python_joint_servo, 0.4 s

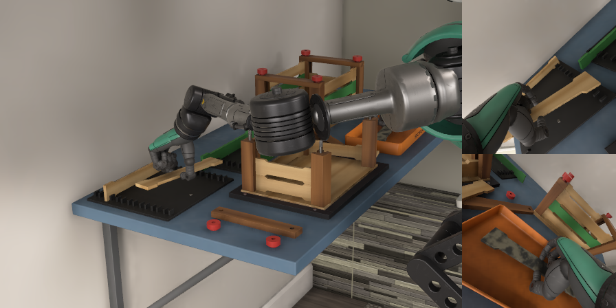R joints 55 106 -73 125 61 -28 35, 407 -402 12, -1 1 -100, 100 8 -1, 13, tips 17 27 107, 17 66 108, 6 45 62, -10 43 56, -22 42 51. L joints 91 48 -90 86 61 -51 40, 653 212 44, 0 0 -100, -99 14 0, 13, tips 18 -27 107, 18 -65 108, 6 -45 63, -10 -43 56, -22 -42 51. Torso joints 193. Base. Camera -284 1435 667, 51 -79 -35, -84 -54 -3
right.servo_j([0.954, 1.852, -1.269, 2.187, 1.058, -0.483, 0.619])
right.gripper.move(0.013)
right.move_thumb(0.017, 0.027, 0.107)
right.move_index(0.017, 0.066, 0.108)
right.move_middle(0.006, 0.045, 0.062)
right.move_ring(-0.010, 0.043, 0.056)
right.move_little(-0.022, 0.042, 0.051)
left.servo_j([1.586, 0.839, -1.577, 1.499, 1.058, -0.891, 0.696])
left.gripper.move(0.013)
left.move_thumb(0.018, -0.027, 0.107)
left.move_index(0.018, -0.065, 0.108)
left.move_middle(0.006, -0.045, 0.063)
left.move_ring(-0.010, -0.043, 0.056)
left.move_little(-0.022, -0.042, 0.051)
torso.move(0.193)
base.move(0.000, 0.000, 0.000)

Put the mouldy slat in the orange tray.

right.servo_j([0.947, 1.830, -1.293, 2.171, 1.003, -0.467, 0.658])
right.gripper.move(0.000)
right.move_thumb(0.018, 0.029, 0.105)
right.move_index(0.018, 0.061, 0.106)
right.move_middle(0.006, 0.044, 0.063)
right.move_ring(-0.011, 0.043, 0.055)
right.move_little(-0.021, 0.042, 0.051)
left.gripper.move(0.000)
left.move_thumb(0.019, -0.029, 0.105)
left.move_index(0.019, -0.060, 0.105)
left.move_little(-0.021, -0.042, 0.052)
